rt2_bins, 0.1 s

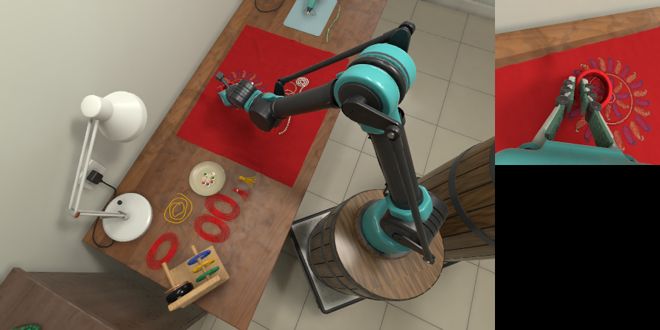R 558 -726 26, 15 -64 -75, -97 -23 0, 10. Camera 660 -45 967, -9 -36 -93, -94 33 -3

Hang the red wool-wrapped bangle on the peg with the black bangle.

0 128 128 133 128 128 128 235
